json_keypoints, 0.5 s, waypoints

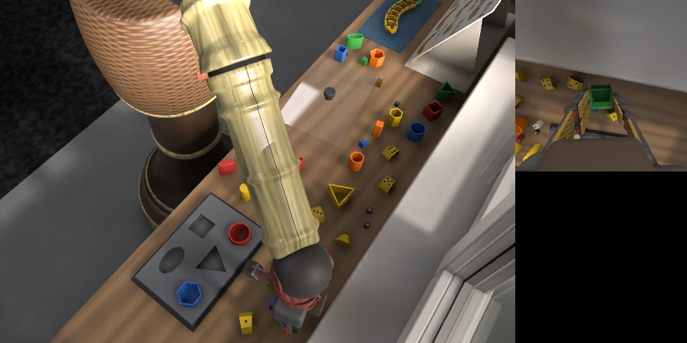R 759 -250 853, 0 0 -100, 40 -92 0, 43. Base. Camera 859 -409 1684, -39 34 -85, 68 74 -2
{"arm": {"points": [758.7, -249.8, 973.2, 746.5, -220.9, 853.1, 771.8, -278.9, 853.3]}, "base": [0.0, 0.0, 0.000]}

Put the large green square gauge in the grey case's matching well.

{"arm": {"points": [584.1, -249.3, 1004.2, 576.1, -223.1, 884.2, 590.6, -275.5, 884.1]}}
